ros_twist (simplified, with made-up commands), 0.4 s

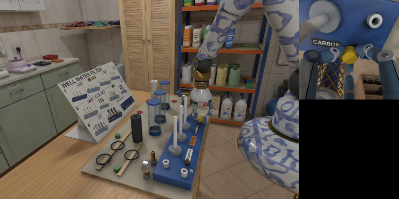R 386 -84 879, -1 -1 -100, -34 -94 1, 22, tips 0 -18 146, 17 11 146, -17 10 145. Base. Camera 304 675 1308, 35 -84 -41, -93 -37 -4

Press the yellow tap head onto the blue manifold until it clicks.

twist: {linear: {x: -0.001, y: 0.001, z: -0.027}, angular: {x: 0.00, y: 0.00, z: 0.00}}
gripper: {position: 0.007}
thumb: {thumb_x: 0.000, thumb_y: 0.000, thumb_z: 0.000}
index: {index_x: 0.000, index_y: 0.000, index_z: 0.000}
middle: {middle_x: 0.000, middle_y: 0.000, middle_z: 0.000}
cmd_vel: {linear: {x: 0.000, y: 0.000}, angular: {z: 0.000}}
